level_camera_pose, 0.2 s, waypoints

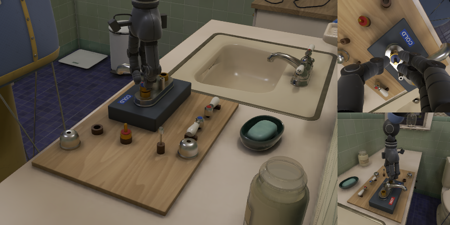R -44 421 856, 0 100 1, -38 -1 93, 15, tips 0 -19 177, 15 18 179, -15 18 178. Camera 543, 1 52 86, 100 -3 0
R489605464500600501462499593015t500500500i500500500m500500500

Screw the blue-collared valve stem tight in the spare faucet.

R489605464500600500428500569015m500500499
